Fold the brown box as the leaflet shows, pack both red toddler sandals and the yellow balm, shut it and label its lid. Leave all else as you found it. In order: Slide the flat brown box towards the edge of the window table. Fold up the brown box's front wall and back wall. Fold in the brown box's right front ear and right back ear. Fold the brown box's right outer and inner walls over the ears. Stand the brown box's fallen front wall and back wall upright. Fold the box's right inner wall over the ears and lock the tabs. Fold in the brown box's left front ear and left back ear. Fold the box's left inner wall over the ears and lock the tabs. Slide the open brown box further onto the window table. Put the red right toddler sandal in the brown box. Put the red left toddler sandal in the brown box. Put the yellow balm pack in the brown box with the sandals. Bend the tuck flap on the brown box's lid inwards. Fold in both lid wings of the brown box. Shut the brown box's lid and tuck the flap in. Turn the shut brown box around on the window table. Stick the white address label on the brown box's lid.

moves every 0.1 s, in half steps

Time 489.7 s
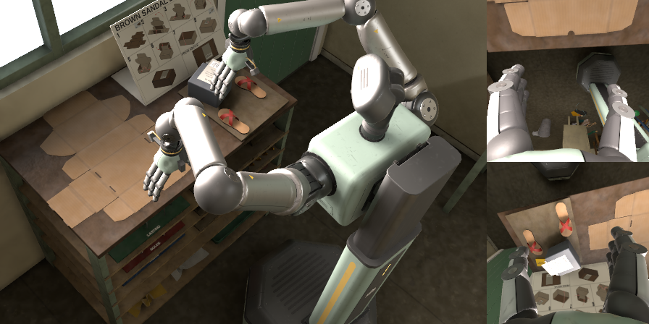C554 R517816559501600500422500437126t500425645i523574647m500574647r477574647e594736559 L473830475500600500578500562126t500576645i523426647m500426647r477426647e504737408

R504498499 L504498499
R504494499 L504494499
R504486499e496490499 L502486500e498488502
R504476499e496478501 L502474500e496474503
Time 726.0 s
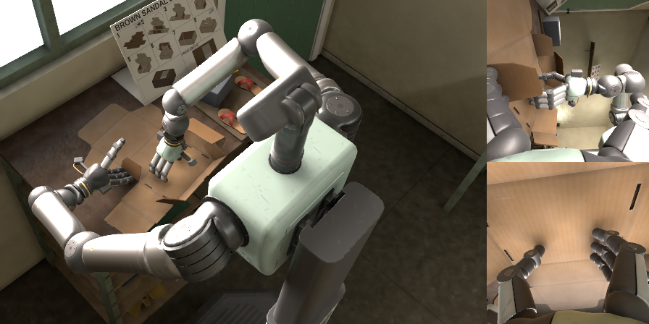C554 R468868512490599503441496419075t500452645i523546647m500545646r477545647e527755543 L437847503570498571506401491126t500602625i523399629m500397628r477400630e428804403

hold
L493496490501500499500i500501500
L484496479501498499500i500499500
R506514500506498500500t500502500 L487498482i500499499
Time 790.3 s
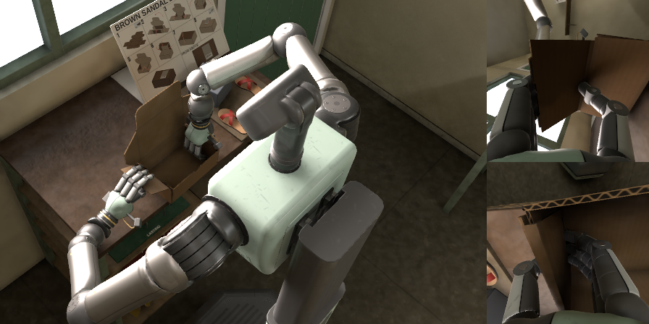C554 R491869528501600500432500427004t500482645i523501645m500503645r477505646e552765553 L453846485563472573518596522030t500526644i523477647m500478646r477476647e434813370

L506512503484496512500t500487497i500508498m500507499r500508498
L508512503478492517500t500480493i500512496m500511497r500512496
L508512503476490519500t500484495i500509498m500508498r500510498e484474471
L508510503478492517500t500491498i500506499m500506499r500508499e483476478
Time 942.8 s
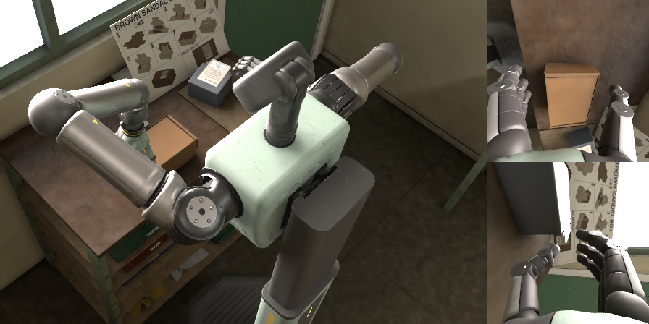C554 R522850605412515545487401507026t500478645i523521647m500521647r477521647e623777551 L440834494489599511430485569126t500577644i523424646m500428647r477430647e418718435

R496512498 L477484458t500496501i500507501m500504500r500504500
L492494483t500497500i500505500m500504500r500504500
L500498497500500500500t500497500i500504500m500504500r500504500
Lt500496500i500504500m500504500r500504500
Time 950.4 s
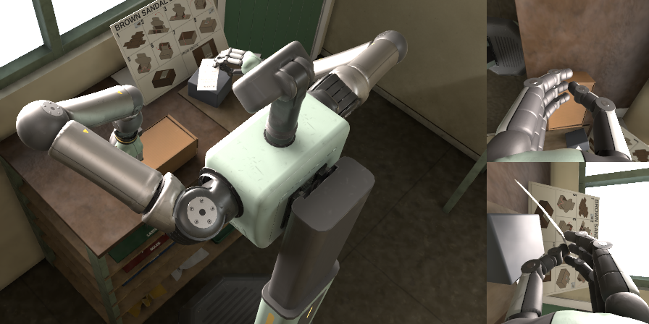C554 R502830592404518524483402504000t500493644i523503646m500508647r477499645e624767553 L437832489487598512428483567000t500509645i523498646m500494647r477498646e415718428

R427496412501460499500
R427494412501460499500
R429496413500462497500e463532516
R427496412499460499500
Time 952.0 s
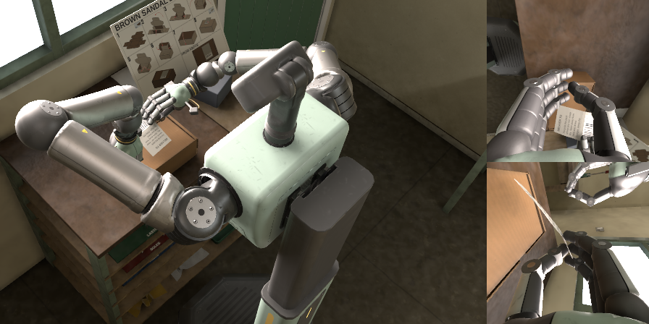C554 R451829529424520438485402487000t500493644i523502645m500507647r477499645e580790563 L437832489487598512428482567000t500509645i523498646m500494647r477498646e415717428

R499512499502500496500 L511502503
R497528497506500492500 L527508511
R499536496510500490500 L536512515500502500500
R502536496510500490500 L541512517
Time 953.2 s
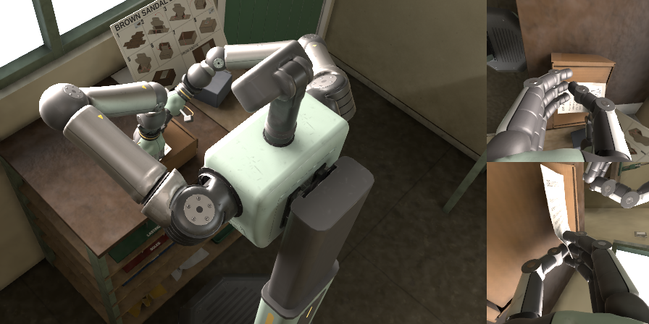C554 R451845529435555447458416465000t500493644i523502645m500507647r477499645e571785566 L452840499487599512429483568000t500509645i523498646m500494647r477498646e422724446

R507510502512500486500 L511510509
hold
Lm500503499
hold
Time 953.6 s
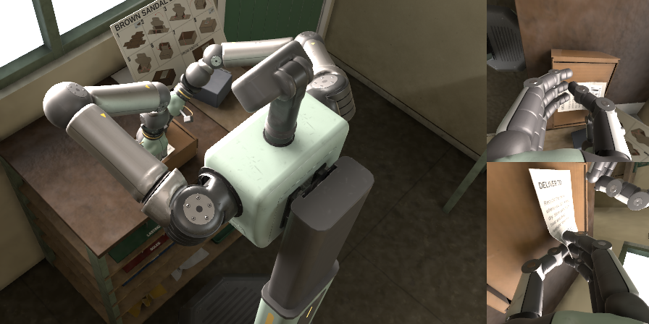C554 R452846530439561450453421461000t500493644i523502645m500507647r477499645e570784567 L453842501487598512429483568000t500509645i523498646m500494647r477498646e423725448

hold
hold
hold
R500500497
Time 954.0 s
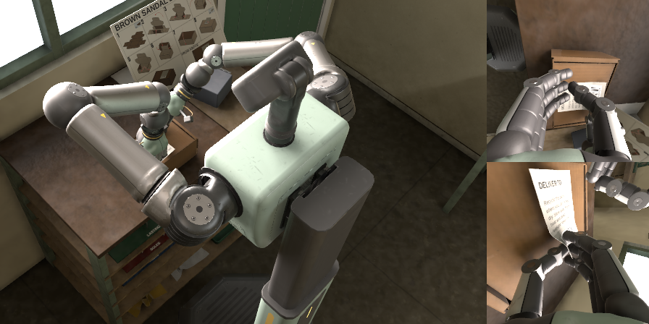C554 R452846530439561450453421461000t500493644i523502645m500507647r477499645e570784567 L453842501487598512429483568000t500509645i523498646m500494647r477498646e423725448

hold
hold
L501498499
hold
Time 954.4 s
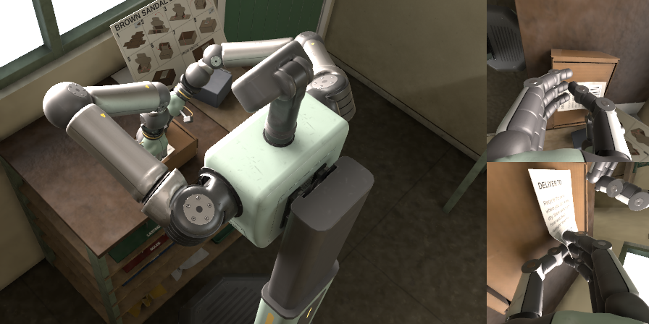C554 R452846530439561450453421461000t500493644i523502645m500507647r477499645e570784566 L453841501487598512429483568000t500509645i523498646m500494647r477498646e423725448

L508502506
L532512531e527510540
L547520544e541518558
R501500499 L535524531
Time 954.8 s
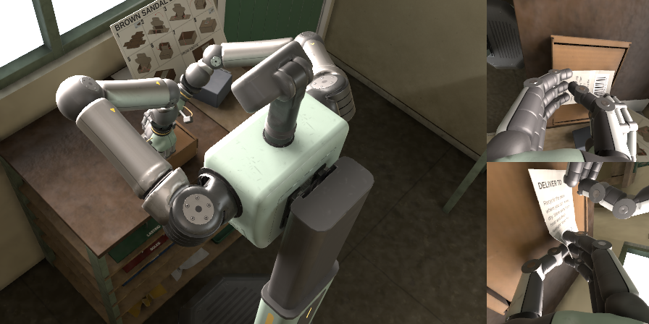C554 R452847530439561450453421461000t500493644i523502645m500507647r477499645e570784566 L460845508487599512429483568000t500509645i523498646m500494647r477498646e428727456

L514524512
L503524500
L501522499
hold
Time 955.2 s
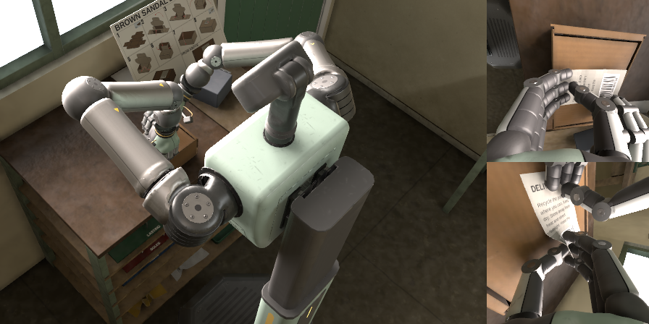C554 R451847530439561450453421461000t500493644i523502645m500507647r477499645e569784566 L461849509488599512429483568000t500509645i523498646m500496646r477498646e430731459

R501498499 L501506499t500497499
Lm500501500
Rt500505498m500491496r500499500 Lt500498498
L500508500
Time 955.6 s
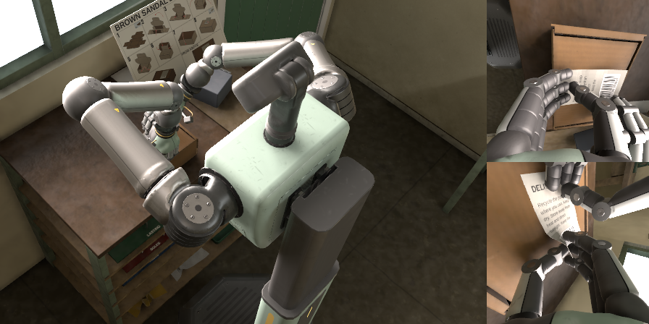C554 R452847530439561450453421461000t500493644i523502645m500507647r477499645e569784566 L461849509487598512429483568000t500510645i523498646m500496645r477499645e430731459

L500512500
L500516500m500500501
L500516500m500499501r500498501
L496518501t500497499
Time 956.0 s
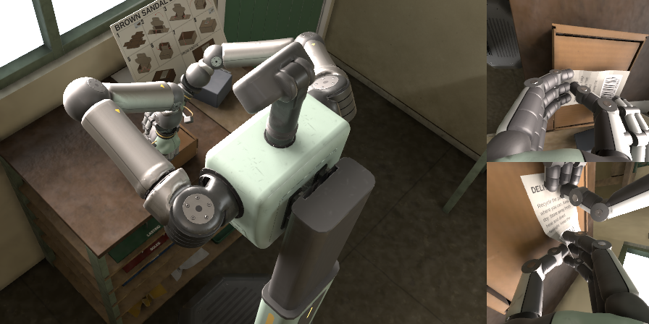C554 R452846530439561450453421461000t500493644i523501645m500507647r477499645e569784566 L461850509487598512429482568000t500511644i523500645m500497644r477500645e430732459

L488518508t500497499m500498502
L481518515t500496499m500499502
L478518518t500487494i500503499m500504500r500502499
L475518518t500479489i500507497m500509498r500507497
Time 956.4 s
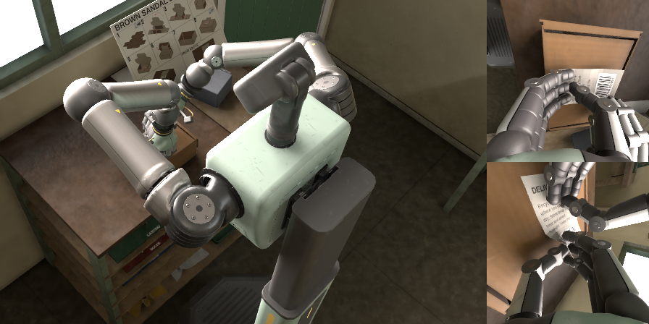C554 R452846530439561450453421461000t500493644i523501645m500507647r477499645e569784566 L459850512488598512429482568000t500509643i523501644m500496644r477501644e429733459

L475520518t500478488i500508496m500510497r500508496
L476520515i500506497m500512497
L476520515
L476520515t500482490r500501500
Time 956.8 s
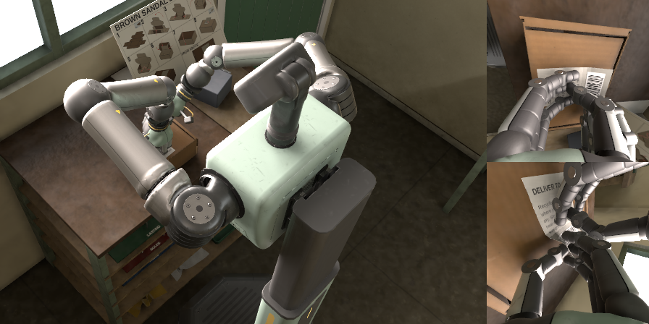C554 R452846530439561450453421461000t500493645i523501645m500507647r477499645e569784566 L456850515488599512429483568000t500505642i523507641m500493644r477508641e429733459

Lt500482490
hold
hold
Rt500505498m500492497
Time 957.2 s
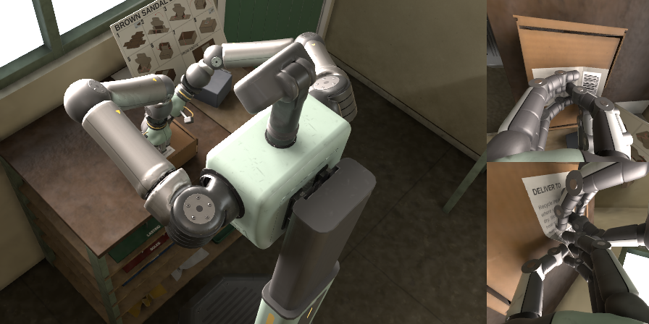C554 R452847529439561450453421461000t500492645i523500645m500507647r477499645e569784566 L455850516488599512429483568000t500504642i523508641m500493644r477508641e429733459

Rt500502499m500497499
Rt500499500i500501500m500501500
Rr500501500 Lt500486492i500498501m500513498r500498501
Rt500499500m500501500 Lt500493496i500495503m500509500r500495503
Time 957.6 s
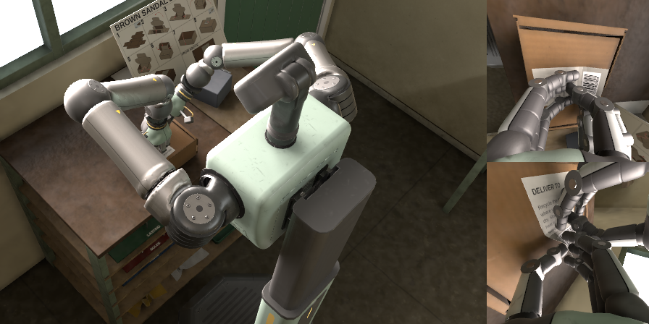C554 R452846529439561450453421461000t500491645i523501645m500508647r477499645e569784566 L455850516488599512429483568000t500504642i523507641m500493644r477507642e429733459

Rt500499500i500502500m500501500r500502500 Lt500499499i500492504m500505501r500492504
Rt500498500i500503500m500502500r500503500 Lt500504501i500491504m500502502r500491504
Rt500494500i500508501m500505500r500508501
Rt500491499i500510501m500506499r500512501 Lt500500499m500502502r500497501
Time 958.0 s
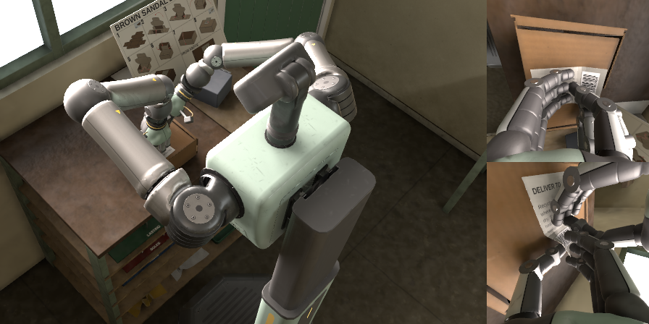C554 R452846530439561450453421461006t500488645i523506645m500511647r477503645e569784566 L454850516488599512429483568000t500510644i523500644m500496644r477501644e429734459

R499498499t500492499i500509501m500504499r500511501 L493520498t500489495i500503499m500505500r500502499
Rt500493499i500506501r500508501 Lt500480490i500507497m500510498r500506497
Rt500495500i500506502 L493520498t500478488i500508496m500511497r500507496
Ri500507502 L494522497i500506497r500506497
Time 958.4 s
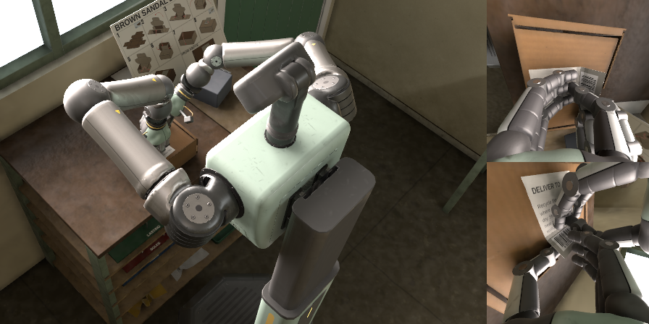C554 R452846530439561450453421461015t500481644i523509645m500514646r477513646e569784566 L454850517487598513429482568000t500507643i523506641m500495643r477506642e429734459

Rt500499500i500504502 Lt500480489
Rt500505499i500501501m500497500r500498500 Li500501500r500501500
R493500504t500510497i500498500m500495499r500496499
R484500512t500512496i500497499m500494498r500495498 Lm500513497
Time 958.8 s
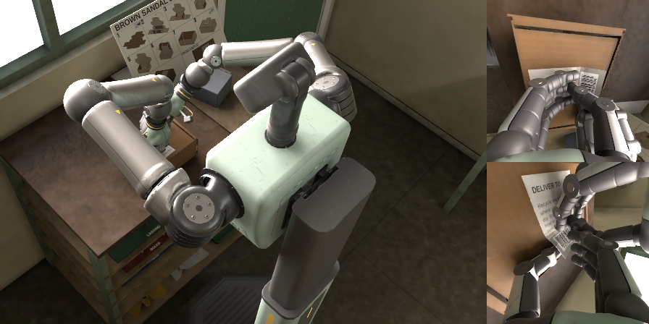C554 R451846530439561450453421461010t500484644i523508645m500511646r477511646e569784566 L454850517487598513429482568000t500506643i523508641m500495643r477508641e429734459

R480498516t500508497i500498499m500497498r500497499
R480496519t500499501i500507502m500504501r500504501
R481494518t500498502i500510503r500505502 L499522490
R484492518i500511503 Lt500480489
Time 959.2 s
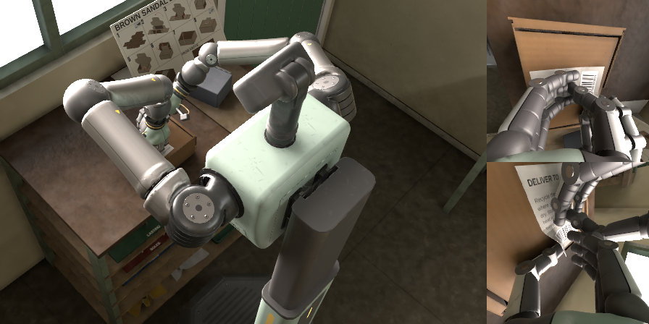C554 R449847532440561449453421461010t500485644i523508645m500512646r477512646e566784566 L453850518487598513429481568000t500506643i523508641m500495643r477508641e429734459

R482496519i500511503
R478496521i500511502 L502524490
R480498519i500509502
R478498523i500509502e483490502
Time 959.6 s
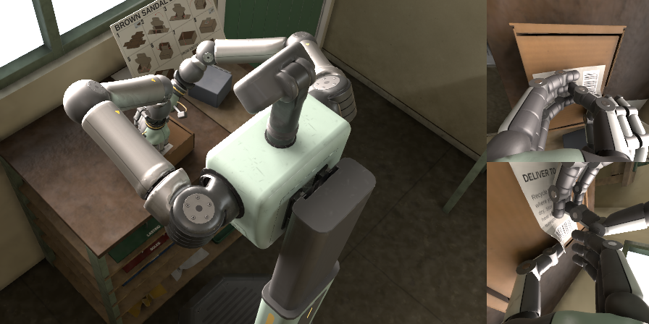C554 R447847534440561449453421461012t500485645i523515646m500514646r477514647e563784566 L453850518487598514428481567000t500507643i523508641m500496643r477508641e429734459

R480498522t500499500 Lm500512497
R478496523
R484498518t500498500i500497499
Ri500494499 L502526487
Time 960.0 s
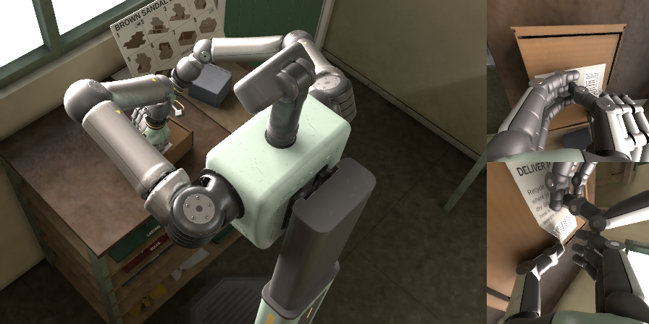C554 R445847535440561449453421461012t500485645i523519647m500514646r477514647e561783566 L453850518486598514429480567000t500507643i523508641m500496644r477508641e429734460

hold
hold
R488498514
R487498515
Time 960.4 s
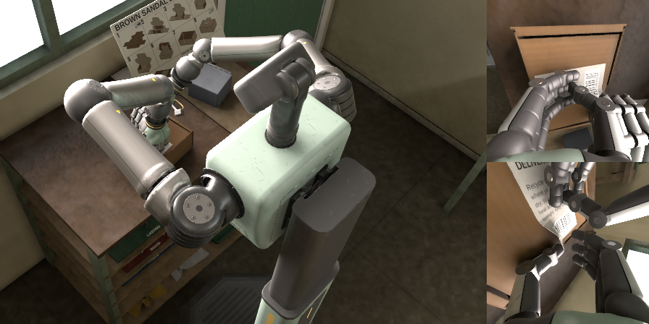C554 R444847536440561449453421461012t500485645i523515647m500514646r477514647e560783566 L453850518486598514429480567000t500507643i523508641m500496644r477508641e429734460

R485498517t500498501
R487498512 L502526487
hold
R493498507
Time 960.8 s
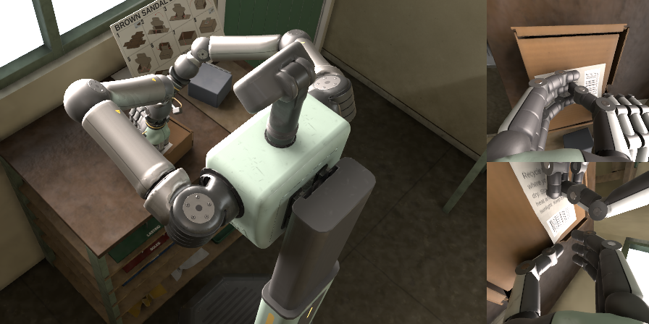C554 R443847538439561449453421461013t500484645i523514647m500514646r477514647e559782566 L453850518486598514429481568000t500507643i523508641m500496644r477508641e429734460

L502524487
hold
hold
R490500507
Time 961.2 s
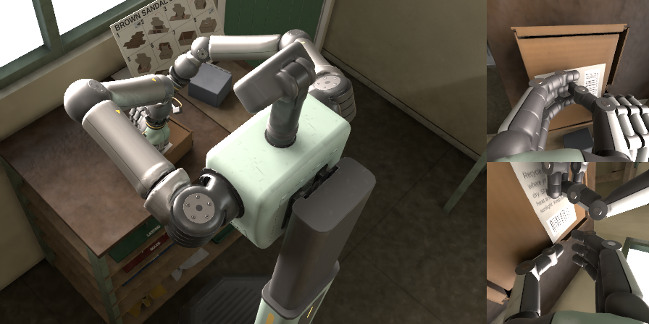C554 R443847538440561449452421461013t500484645i523514647m500514646r477514647e559782566 L453850518486598514429481568000t500507643i523508641m500496644r477508641e429734459

R487500510
R485498514t500499500
R483498516t500499500
L500526489
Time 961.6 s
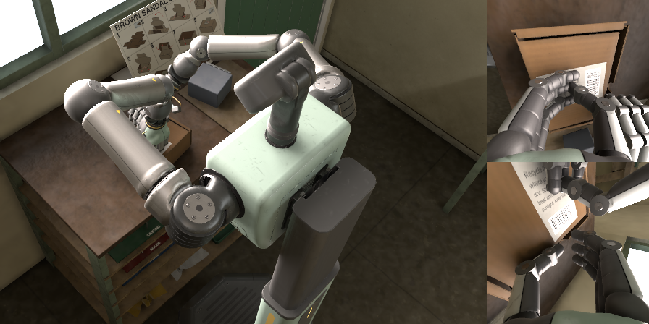C554 R442847539440562449452421461012t500484645i523514647m500514646r477514647e558782566 L453850518486598514429480567000t500507643i523508641m500496644r477508641e429734459

hold
hold
R486498511
R483498514
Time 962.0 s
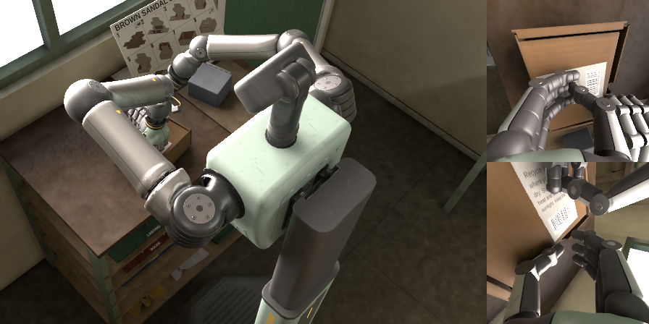C554 R442847539440562449452421461012t500484645i523514647m500514646r477514647e557782566 L453850518486598514429480567000t500507643i523508641m500496644r477508641e429734459

R480498516
R478498518t500500501 L505526487
hold
hold
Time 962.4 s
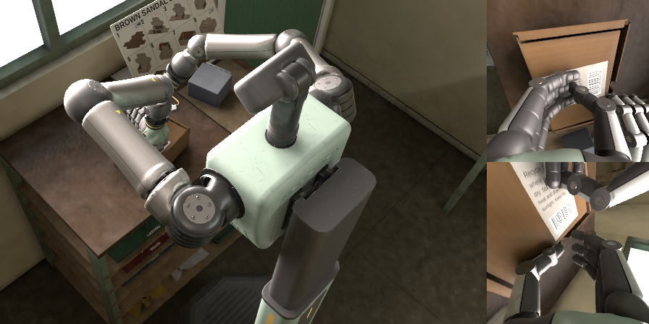C554 R441847540440562449452421462012t500484645i523514647m500514646r477514647e556782566 L453850518486598514429480567000t500508644i523508641m500497644r477508641e429734459

hold
hold
hold
hold
Rt500499500
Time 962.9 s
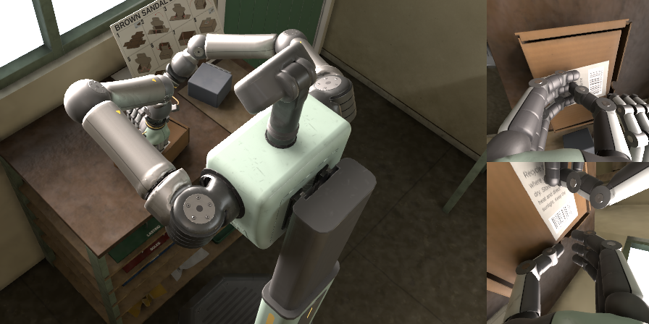C554 R441847540440562449452421461012t500484645i523514647m500514646r477514647e556782566 L453850518486598514429480567000t500508644i523508641m500497644r477508641e429734459

hold
hold
hold
hold
R493492504
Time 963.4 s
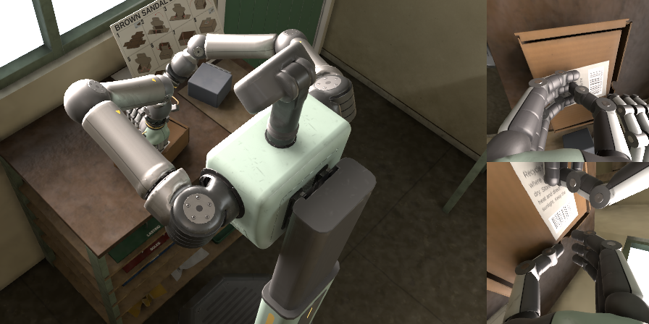C554 R440847540440562449452421461012t500484645i523514647m500514646r477514647e556782566 L453850518486598514429480567000t500508644i523508641m500497644r477508641e429734459

R499486501t500497501i500502500m500502500r500502500
R504474504t500494500i500505500m500506500r500506500
R514464509t500498500i500501500m500502500r500502500
R538462519t500497500i500504500m500504500r500504500
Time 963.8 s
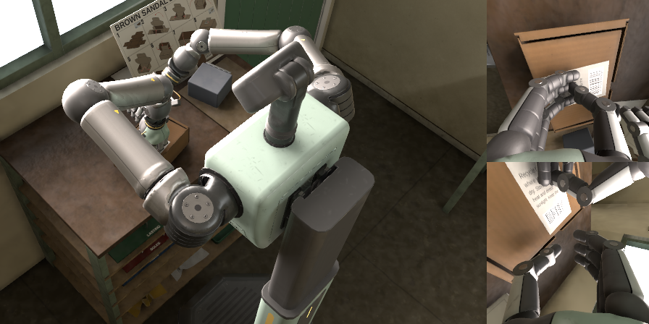C554 R442841542439561450453421461020t500480645i523517647m500517647r477517647e559780567 L453850518486598514429481567000t500508643i523508641m500497644r477508641e429734459

R561468530t500495500i500506500m500506500r500506500 L503524489
R570470536t500491500i500509500m500509500r500509500
R570470536t500489500i500511500m500511500r500511500
R568472534t500488500i500511500m500511500r500511500
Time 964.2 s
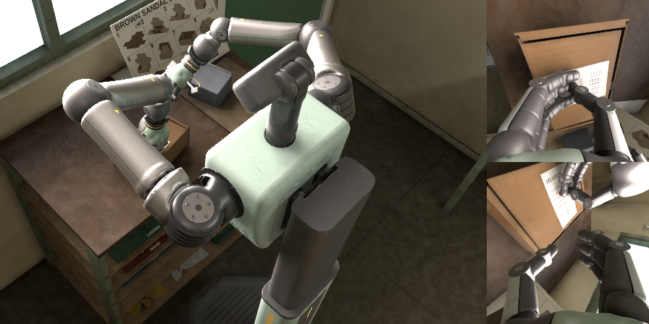C554 R458834551439561451453421461037t500472645i523526647m500527647r477526647e573775569 L453850518486598514429481567000t500508643i523508641m500496644r477508641e429734459

R566470534
R567472533r500505500e552470503
R563474531
R538484519
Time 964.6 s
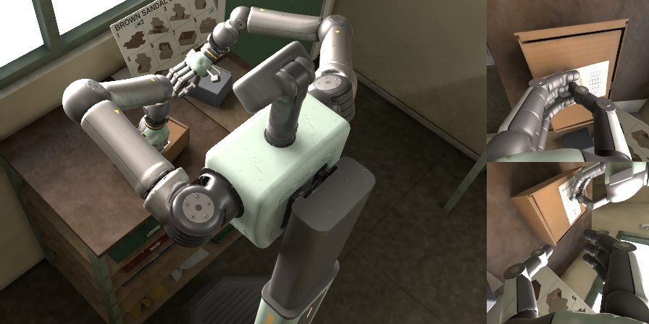C554 R472829558439561451453421461050t500465645i523532647m500533647r477533647e587769569 L453850518486598514429480567000t500508643i523508641m500496644r477508641e429734459

R511494503
R499498499
hold
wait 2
R499500499
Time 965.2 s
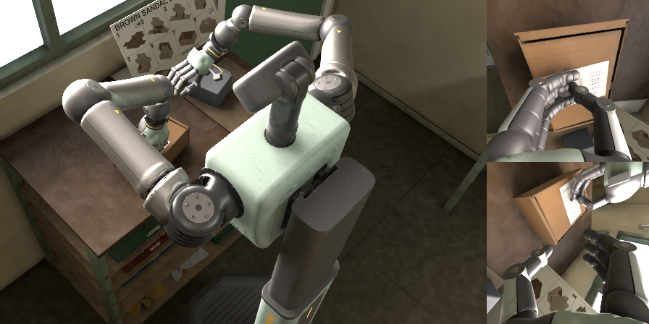C554 R473828558439561450453421461050t500465645i523533647m500533647r477533647e588769569 L453850518486598514429480567000t500508643i523508641m500496644r477508641e429734459

R497502500
hold
hold
hold
L500520492
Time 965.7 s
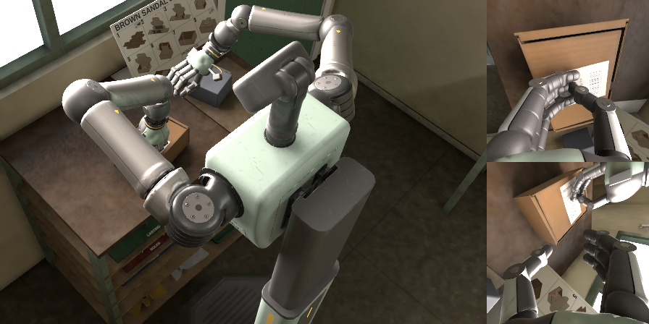C554 R472829558439561450453421461050t500465645i523533647m500533647r477533647e587769569 L453850518486598514429480567000t500508643i523508641m500496644r477508641e429734459

L492516500
L483512508
L477510514
L474510516
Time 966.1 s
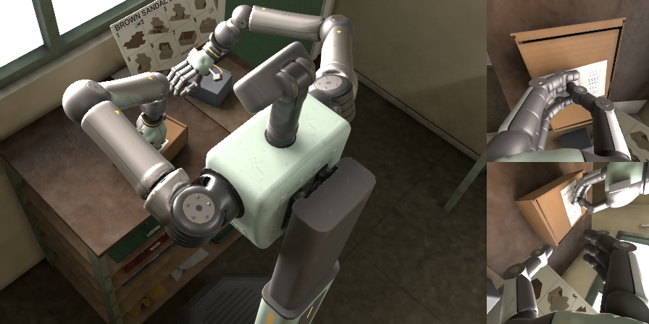C554 R472828558439561450453421461050t500465645i523533647m500533647r477533647e587769569 L451850519488598513429482568000t500505643i523508641m500494645r477508641e429734459

L473510518m500515496
L473510518
L474508513
L474508513m500516495
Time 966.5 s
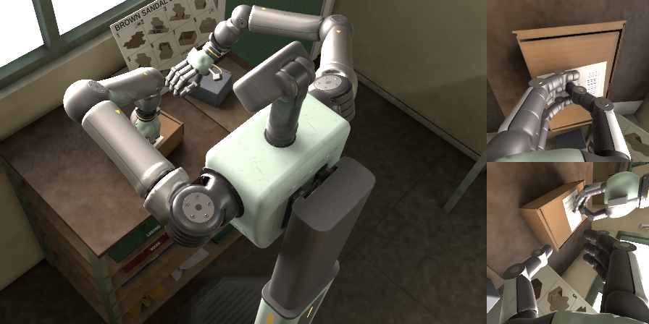C554 R472828558439561450453421461050t500465645i523533647m500533647r477533647e587769569 L446850524488599512429483568000t500504642i523508641m500492646r477508641e429735460

L474508516
L474508516t500488493i500497501m500513496r500498501
L474508516t500494497i500494503m500509498r500495503
L478508512t500501500i500491504m500505500r500492504
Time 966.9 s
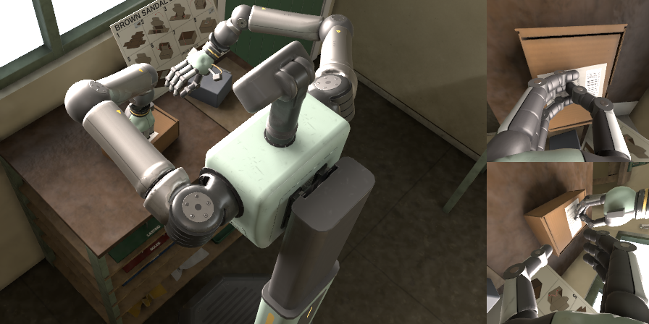C554 R472829558439561450453421461050t500465645i523533647m500533647r477533647e587769569 L441850528488599512429483568000t500505643i523506642m500493646r477506642e430736460

Lt500503500i500492504m500503501r500492504
L496506498t500502500m500502501
hold
hold
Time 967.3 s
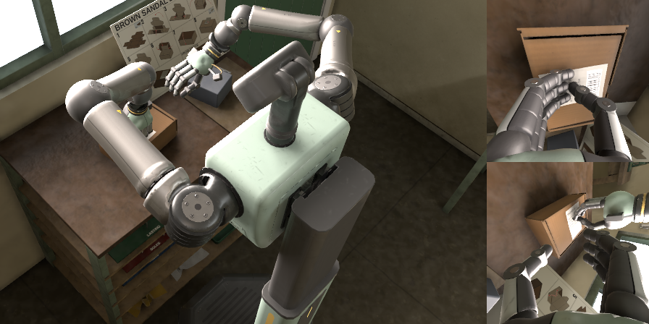C554 R472829558439561450453421461050t500465645i523533647m500533647r477533647e587769569 L440850529488598512429483568000t500509644i523500645m500494646r477499646e430736461

L499492496500500500500r500499500
L499484499
L491486514
L487496524t500491495i500503498m500506497r500504498
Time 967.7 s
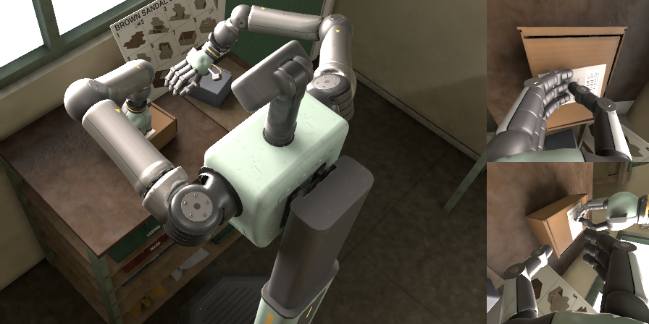C554 R472829559439561450453421461050t500465645i523533647m500533647r477533647e588769569 L438848530488599512429483568000t500509644i523498646m500493647r477498646e430735461

L491510517t500482490i500508496m500511495r500508496
L497520506t500479488i500510495m500514494r500510495
L499514499t500487493i500505498m500510496r500505498
Lt500495497i500498501m500507498r500498501
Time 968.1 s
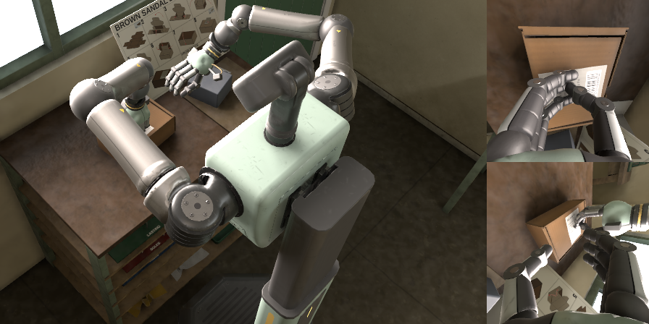C554 R472828558439561450453421461050t500465645i523533647m500533647r477533647e588769569 L437849533488598513429482568000t500504641i523506642m500493646r477506642e432737463

L500500494t500502501i500493504m500503500r500493504
L497488497t500505501i500492504m500501500r500492504
L486488505m500501500
R502496496 L478494512i500498501m500502499r500499501
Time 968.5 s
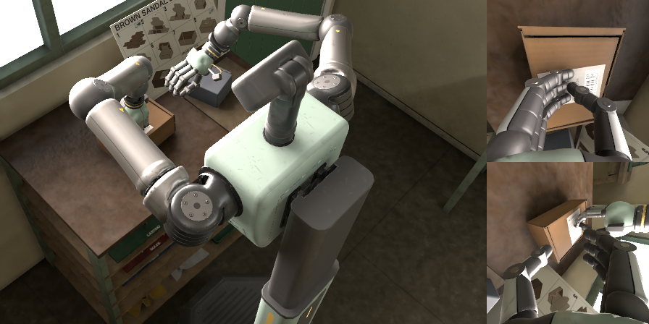C554 R472829559439561450453421461050t500465645i523533647m500533647r477533647e588769569 L436848534488598512429483568000t500508643i523499645m500492647r477499646e432737463

L486508508t500493497i500504499m500507497r500505498
L496518501t500484492i500509496m500513495r500510496
L500514497t500480489i500509495m500514494r500509495
Lt500487494i500503498m500509497r500503498
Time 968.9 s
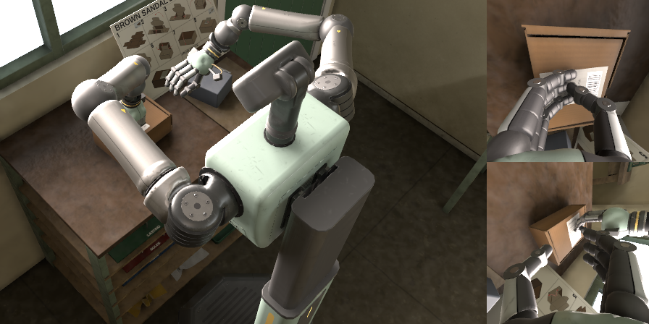C554 R472828558439561450453421461050t500465645i523533647m500533647r477533647e588769569 L434850536487598512429482568000t500505641i523506643m500494646r477506643e432738464

L500498497t500495497i500497501m500505498r500496501
L499488499t500502501i500492504m500501500r500492504
R500498497 L487488507t500505501i500492504m500501500r500491504
L477492514m500501500
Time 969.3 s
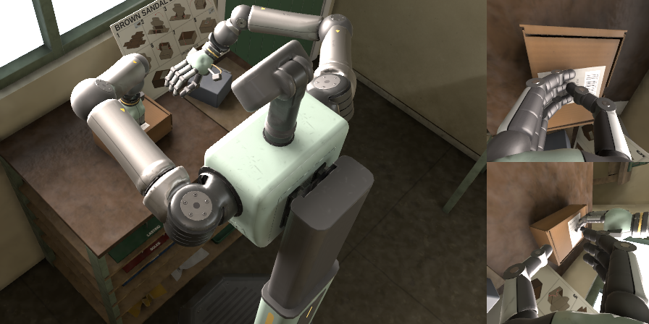C554 R472829559439561450453421461050t500465645i523533647m500533647r477533647e588769569 L432848537488599512429483568000t500507642i523501645m500492647r477501645e433738464

L486508508t500503501r500497501
L496518501t500493497i500504498m500507497r500506498
L499514499t500484492i500508496m500511495r500508496
Lt500480489i500509495m500512495r500510495
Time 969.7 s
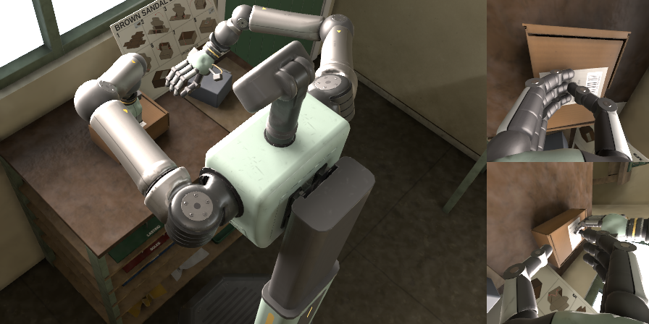C554 R473828558439561450453421461050t500465645i523533647m500533647r477533647e588769569 L431850538488598512429483568000t500507642i523502644m500494646r477502644e433740465

L497498497t500488494i500504498m500509497r500503498
L496488498t500496498i500497501m500506499r500497501
L487488507t500503501i500492504m500503500r500492504
L480494514t500506502i500492504m500502500r500492504e507520510
